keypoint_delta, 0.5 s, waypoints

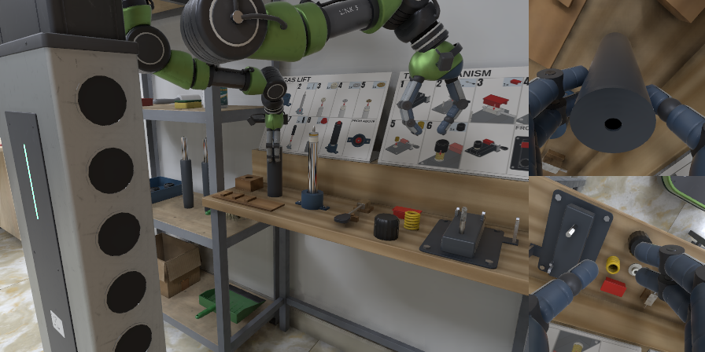R 315 73 660, 0 100 0, -99 0 15, 30, tips 0 -24 145, 12 23 147, -12 23 147. L 31 207 1078, 1 100 0, 13 0 99, 41, tips 0 28 144, 12 -30 146, -12 -30 146. Base. Camera 337, 0 24 97, 100 1 0

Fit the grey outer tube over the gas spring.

R500500500504500499496500501t500500500i500500500m500500500 L515412482499499486502499515t500479493i500520495m500519495 B500500500
